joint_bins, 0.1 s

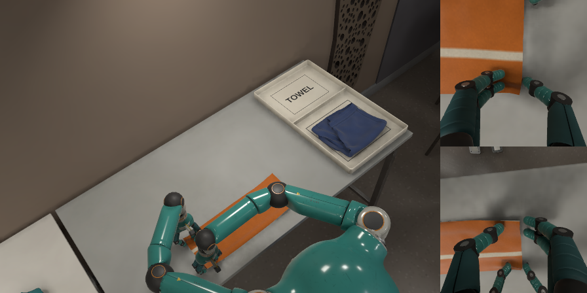R joints 120 1 -78 67 85 -86 2, 410 225 825, 9 1 -100, 0 100 1, 32, tips 0 -25 145, 12 24 146, -12 24 146. L joints 101 62 -73 83 -82 93 134, 542 228 820, -20 0 -98, 0 100 0, 29, tips 0 24 146, 12 -22 146, -12 -23 146. Torso joints 384. Base. Camera -245 495 2367, 55 -32 -77, -57 -82 -7

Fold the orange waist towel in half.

128 128 127 128 127 128 128 64 128 128 128 128 128 128 128 128 128 125 132 131 130 130 123 126 60 128 128 128 128 128 128 128 128 128 128 128 128 128
